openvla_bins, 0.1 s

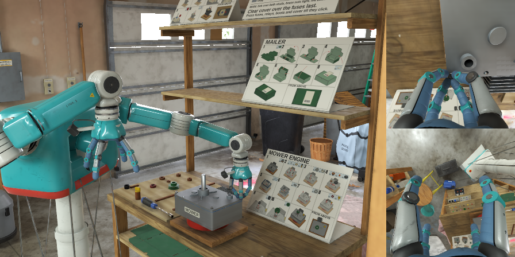R -214 98 1025, 2 98 22, 32 -21 92, 126, tips 0 -73 123, 72 0 123, 0 72 123, -72 0 123. L 191 266 1566, 4 98 21, -99 1 14, 5, tips 0 12 123, 14 0 125, 0 -7 123, -7 0 123. Base. Camera 751, -2 -98 -21

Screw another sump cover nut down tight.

128 128 128 128 128 128 255 128 128 128 128 128 128 128 128 128 128 128 128 128 128 128 129 169 137 0 128 128 128 128 128 128 128 128 128 128 128 128 128 128 128
